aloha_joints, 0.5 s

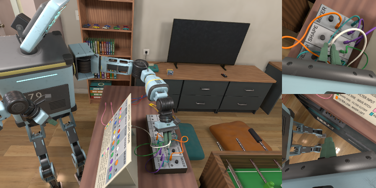R joints 99 31 -78 131 -86 69 -9, 288 8 186, -16 50 -85, 95 30 0, 0. L joints 97 66 -90 79 89 -50 -4, 599 478 79, 48 -13 -87, -27 -96 0, 9. Torso joints 469. Base. Camera 1005 -9 781, -68 48 -55, 54 84 7
[1.699, 1.154, -1.568, 1.376, 1.559, -0.871, -0.061, 0.08, 1.731, 0.540, -1.360, 2.282, -1.506, 1.212, -0.161, 0.00, 0.469, 0.000, 0.000, 0.000]

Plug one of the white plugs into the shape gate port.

[1.695, 1.158, -1.562, 1.384, 1.548, -0.872, -0.053, 0.00, 1.733, 0.540, -1.359, 2.284, -1.506, 1.213, -0.158, 0.00, 0.468, 0.000, 0.000, 0.000]
